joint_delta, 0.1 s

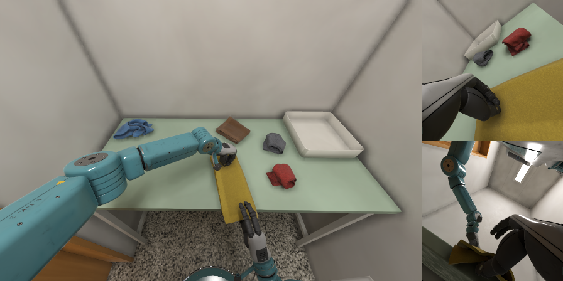R joints 5 32 -76 84 -125 -91 135, 317 -126 833, 98 20 -8, 8 2 100, 70, tips 15 4 124, 21 89 125, 4 89 125. L joints 72 1 -88 61 65 -42 3, 528 -107 820, 0 0 -100, -50 86 0, 0, tips 15 -41 124, 21 -54 124, 4 -53 125. Torso joints 309. Base. Head -5 46. Camera 148 -7 1366, 69 -6 -72, -9 -100 0

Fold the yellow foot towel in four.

R500499500496500498502496t501503500i500497500m500497500 L499499500498500501499500t500501500i500499500m500499501 B500500500
